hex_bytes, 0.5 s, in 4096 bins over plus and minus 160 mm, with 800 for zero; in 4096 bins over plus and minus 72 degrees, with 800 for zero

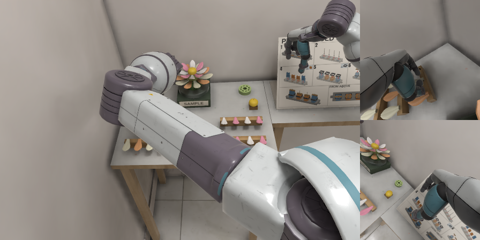R 357 679 901, 0 100 0, -25 0 97, 46, tips 22 12 153, 22 103 155, 8 54 93. L -228 879 948, 0 100 4, 100 0 -6, 5, tips 24 -40 133, 27 -76 136, 8 -54 93. Base. Camera 928, -8 72 69, 99 11 0

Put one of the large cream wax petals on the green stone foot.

8008008008008008009DF8008008008008008008008008007F88048C07F2804800F4D800800800800800800800800800800800800
